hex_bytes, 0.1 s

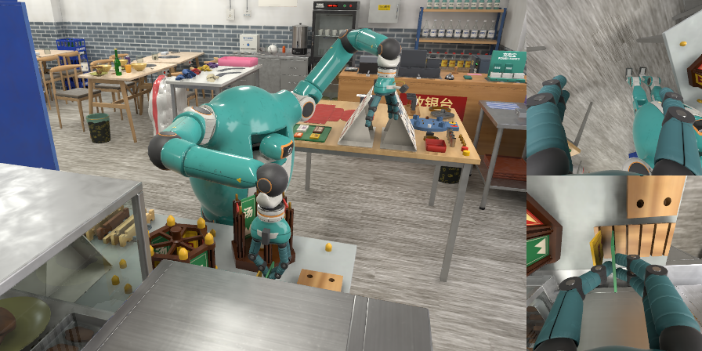R 17 585 803, 0 100 1, 96 1 -28, 0, tips 0 -8 145, 12 7 146, -12 7 146. L 414 386 1417, 0 100 0, -76 0 -64, 126, tips 0 75 145, 12 -74 147, -12 -74 147. Base. Camera 756, 0 39 92, 100 0 0

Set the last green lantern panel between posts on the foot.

8017FF7CF800800800FFF800800800800800800800800800800800800800800800000800800800800800800800800800800800800
